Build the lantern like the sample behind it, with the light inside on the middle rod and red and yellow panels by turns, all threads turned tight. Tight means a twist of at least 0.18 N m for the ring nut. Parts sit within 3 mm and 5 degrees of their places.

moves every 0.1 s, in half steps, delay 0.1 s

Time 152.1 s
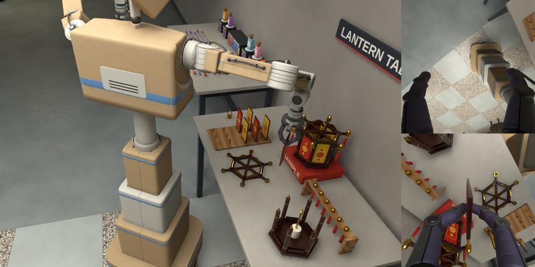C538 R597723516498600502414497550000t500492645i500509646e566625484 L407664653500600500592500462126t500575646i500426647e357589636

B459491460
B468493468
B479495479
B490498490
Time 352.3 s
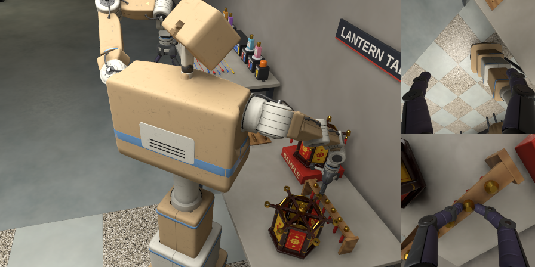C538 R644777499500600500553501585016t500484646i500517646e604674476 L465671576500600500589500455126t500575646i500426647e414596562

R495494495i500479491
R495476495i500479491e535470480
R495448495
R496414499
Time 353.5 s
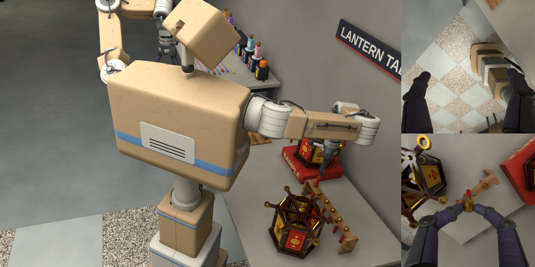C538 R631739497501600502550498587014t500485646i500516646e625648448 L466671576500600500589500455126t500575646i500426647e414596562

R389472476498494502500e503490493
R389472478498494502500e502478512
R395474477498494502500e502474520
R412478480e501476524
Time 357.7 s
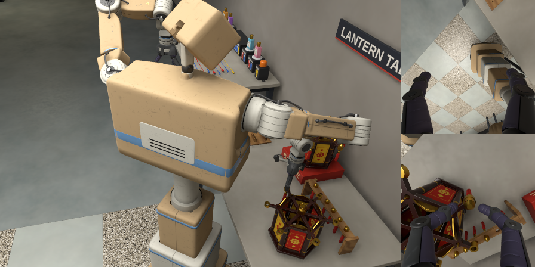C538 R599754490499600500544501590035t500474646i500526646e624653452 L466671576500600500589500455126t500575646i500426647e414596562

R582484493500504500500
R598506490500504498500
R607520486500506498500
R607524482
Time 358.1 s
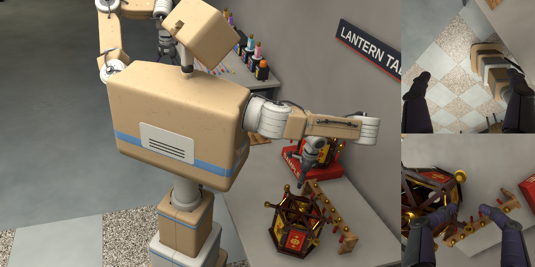C538 R614750489499600500547500588037t500473646i500526646e626648446 L466671576500600500589500455126t500575646i500426647e414596562

R603524474500504498500
R599526465500504498500
R589536457502504498500
R578548451502504498500
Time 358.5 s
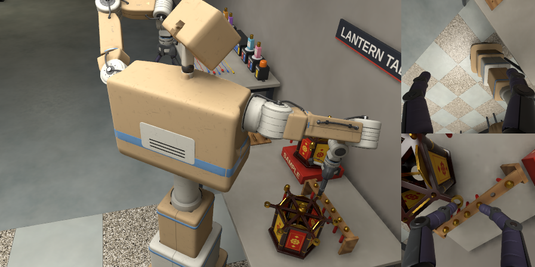C538 R636756483498600500550501587037t500473646i500526646e625650444 L466671576500600500589500455126t500575646i500426647e414596562

R558560457500504498500
R535568472500504498500e479548537
R514562487
R501548496
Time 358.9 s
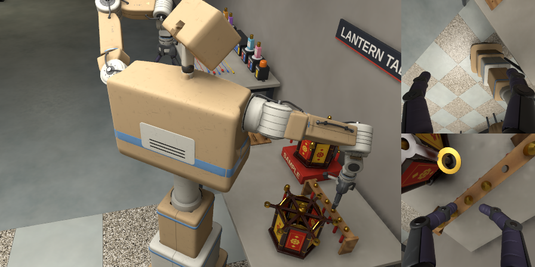C538 R649769475498600500552501585037t500473646i500527646e623658448 L466671576500600500589500455126t500575646i500426647e414596562

R496532499502502498500
R496512499
hold
hold
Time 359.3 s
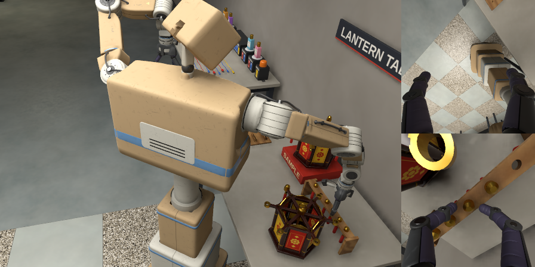C538 R650777475499600500553500585037t500473646i500527646e620664452 L466671576500600500589500455126t500575646i500426647e414596562

hold
R498498500
R498500498t500505500i500495500
R498500498
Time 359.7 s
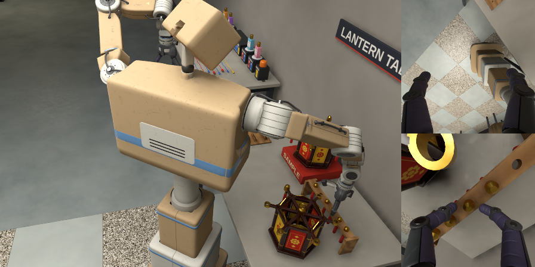C538 R650777475500600500553500585037t500473646i500527646e620664452 L466671576500600500589500455126t500575646i500426647e414596562

Rt500505500i500495500
Rt500505500i500495500
Rt500505500i500495500
Rt500505500i500495500
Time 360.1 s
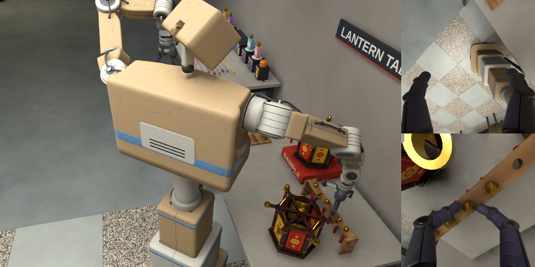C538 R650777475499600500553500585025t500479646i500521646e619665452 L466671576500600500589500455126t500575646i500426647e414596562

Rt500505500i500495500
Rt500505500i500495500
Rt500503499i500495498
Rt500508496i500486494
Rt500514493i500478490
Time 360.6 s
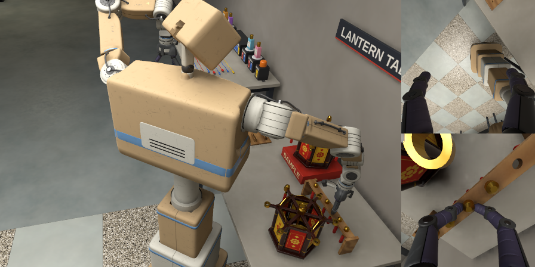C538 R650777475500600500553500585017t500484647i500517647e619665452 L466671576500600500589500455126t500575646i500426647e414596562

Rt500515493
R496492499i500478491
R496474499
R496450499
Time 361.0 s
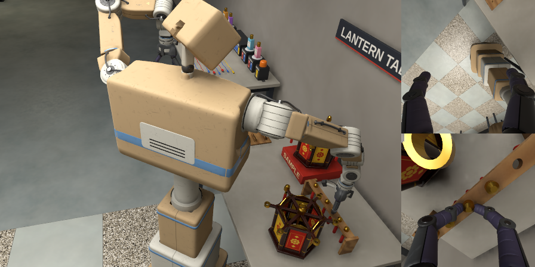C538 R650777475500600500553500585014t500485645i500516646e619665452 L466671576500600500589500455126t500575646i500426647e414596562

R498422498
R498404498
R498390498
R495388497498498500500
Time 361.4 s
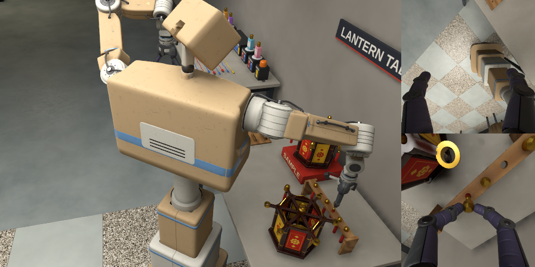C538 R650763475500600501553499585014t500485645i500516646e624654444 L466671576500600500589500455126t500575646i500426647e414596562

R489392488500488500500
R481398475500478500500
R463422450500472500500
R446448429498470502500
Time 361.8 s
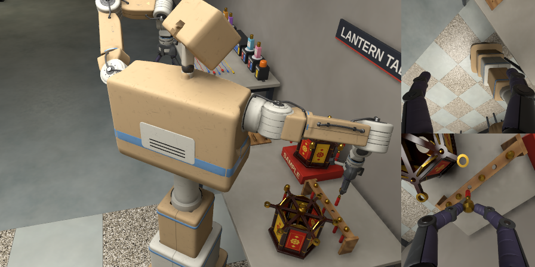C538 R648742473501600501546499589014t500485645i500516646e626642431 L466671576500600500589500455126t500575646i500426647e414596562

R436470417500470502500
R433482412500472502500
R432488410500474502500
R433490412500474502500e457496413 Le506500501
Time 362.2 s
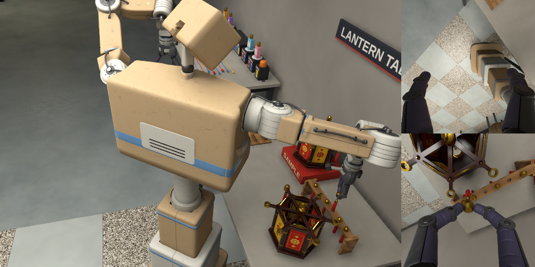C538 R637734457501600502527498596014t500485645i500516646e621638411 L466671576500600500589500455126t500575646i500426647e414596562

R433490412500474500500e447498413
R433490414500476500500e442496418
R435490413500476500500e437486423
R440490419500476502500e432488428
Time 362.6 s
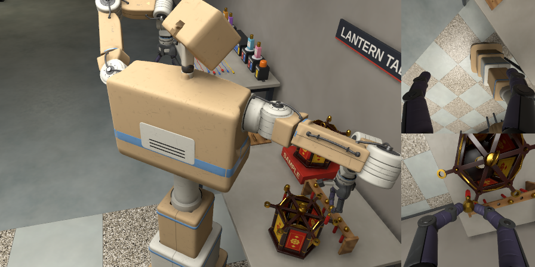C538 R623733439501600502509498600014t500485645i500516646e610636393 L466671576500600500589500455126t500575646i500426647e414596562

R452490435500480502500
R464492452500486500500
R479496476
hold
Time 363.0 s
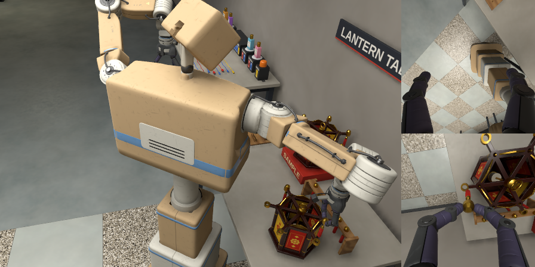C538 R613731425500600503494497600014t500485645i500516646e597633381 L466671576500600500589500455126t500575646i500426647e415596562

R498498498498500502500
hold
hold
R497508496
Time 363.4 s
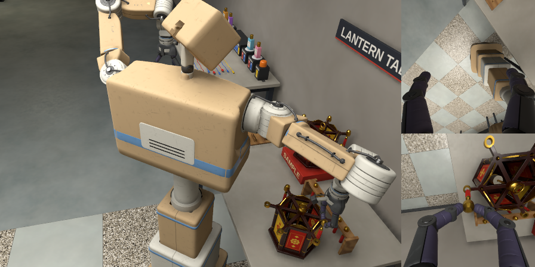C538 R612731424499600502493498600014t500485645i500516646e597633380 L466671576500600500589500455126t500575646i500426647e415596562

R497518496498500502500
R499524496
R500520498
R498510498
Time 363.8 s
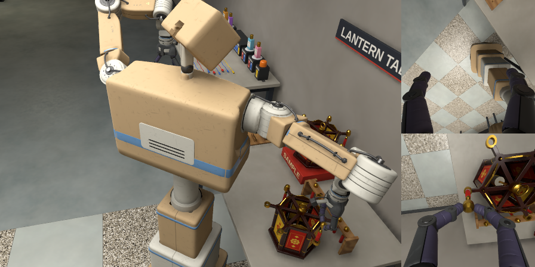C538 R612735424498600501493499600014t500485645i500516646e599634382 L466671576500600500589500455126t500575646i500426647e415596562

hold
R496498499
hold
R498500498
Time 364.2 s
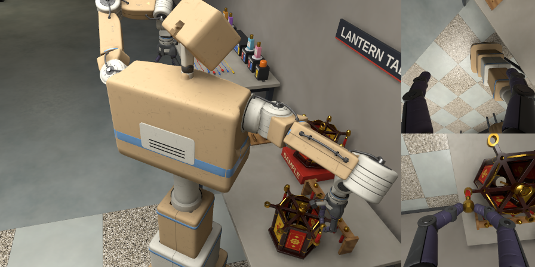C538 R612737424498600501493499600014t500485645i500516646e599635382 L466671576500600500589500455126t500575646i500426647e414596562

R498514500
R498532500
R498550498e518522517
R498562500
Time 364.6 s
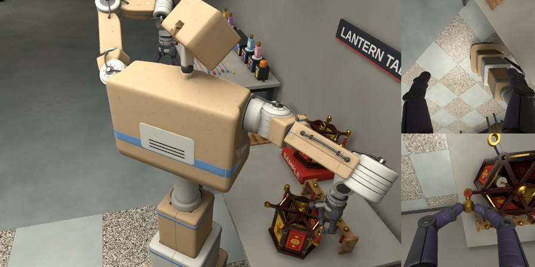C538 R612740424498600501494499600014t500485645i500516646e601636383 L466671576500600500589500455126t500575646i500426647e415596562

R498562498
R498550498e537506539
R496536499e535500540
R496526499e527500531
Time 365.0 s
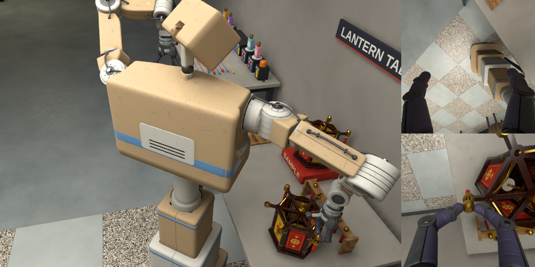C538 R613753424498600501493499600014t500485645i500516646e607640389 L466671576500600500589500455126t500575646i500426647e415596562

R498512498
R498502498
hold
hold
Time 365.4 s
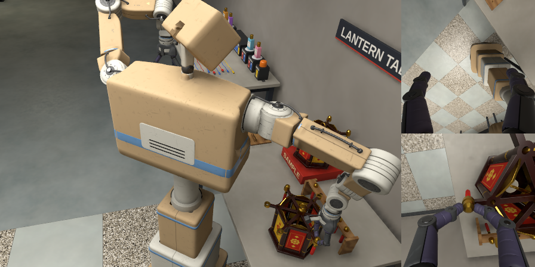C538 R612757424498600501493499600014t500485645i500516646e610640393 L466671576500600500589500455126t500575646i500426647e414596562

Rt500511496i500483493
Rt500504499i500494498
Rt500499500i500501500
Rt500497500i500503500
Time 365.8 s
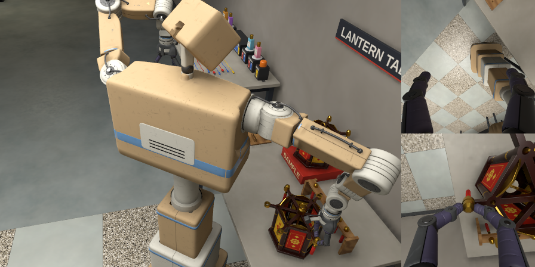C538 R612757424498600501493499600016t500484646i500516646e610640393 L466671576500600500589500455126t500575646i500426647e414596562

Rt500495500i500505500
Rt500492500i500508500
Ri500506500
hold
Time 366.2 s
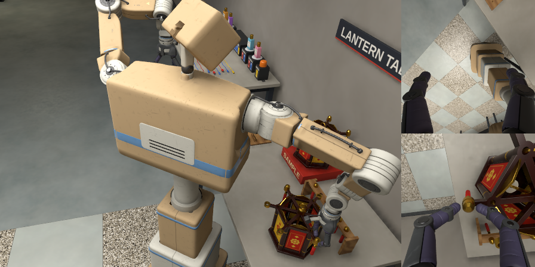C538 R612757424498600501493499600029t500477646i500523647e610640393 L466671576500600500589500455126t500575646i500426647e414596562

R498494498t500497500i500503500
R496474499500498500500
R500454500500494500500e488476482
R519450510500482500500
